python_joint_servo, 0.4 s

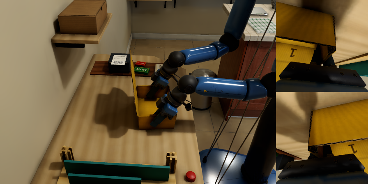R joints -20 5 89 -15 -66 28, 562 -100 28, 52 -7 -85, 10 99 -1, 14. L joints -12 6 89 -4 -61 7, 587 123 40, 56 -6 -83, 10 100 0, 15. Torso joints 831. Base. Camera 771 907 755, -12 -81 -57, -99 15 0
right.servo_j([-0.342, 0.091, 1.548, -0.263, -1.146, 0.491])
right.gripper.move(0.014)
left.servo_j([-0.204, 0.099, 1.561, -0.065, -1.069, 0.121])
left.gripper.move(0.015)
torso.move(0.831)
base.move(0.000, 0.000, 0.000)

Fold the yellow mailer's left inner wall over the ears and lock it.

right.servo_j([-0.345, 0.092, 1.534, -0.275, -1.129, 0.499])
right.gripper.move(0.012)
left.servo_j([-0.203, 0.103, 1.541, -0.065, -1.060, 0.124])
left.gripper.move(0.013)
